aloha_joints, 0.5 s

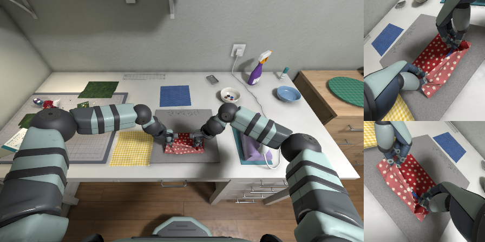R joints 69 29 103 90 72 22 -43, 481 -68 170, -39 15 -91, 91 19 -36, 0, tips 11 44 102, 18 47 105, 3 52 105, -11 43 101. L joints 90 26 70 94 51 9 -30, 480 52 172, -40 -16 -90, -91 20 36, 0, tips 10 -49 100, 18 -46 106, 3 -51 105, -10 -41 101. Torso joints 809. Base. Head 0 52. Camera 131 0 815, 61 0 -79, 0 -100 0
[1.565, 0.453, 1.225, 1.637, 0.893, 0.149, -0.515, 0.00, 0.010, -0.049, 0.100, 0.018, -0.046, 0.106, 0.003, -0.051, 0.105, -0.010, -0.041, 0.101, 1.204, 0.511, 1.792, 1.575, 1.252, 0.388, -0.752, 0.00, 0.011, 0.044, 0.102, 0.018, 0.047, 0.105, 0.003, 0.052, 0.105, -0.011, 0.043, 0.101, 0.809, 0.000, 0.000, 0.000, 0.001, 0.907]

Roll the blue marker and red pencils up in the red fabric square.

[1.564, 0.439, 1.228, 1.597, 0.906, 0.105, -0.520, 0.00, 0.014, -0.054, 0.097, 0.017, -0.034, 0.101, 0.004, -0.046, 0.103, -0.010, -0.040, 0.101, 1.250, 0.496, 1.733, 1.529, 1.230, 0.324, -0.743, 0.00, 0.015, 0.054, 0.097, 0.017, 0.039, 0.102, 0.003, 0.047, 0.103, -0.011, 0.043, 0.101, 0.809, 0.000, 0.000, 0.000, 0.000, 0.907]
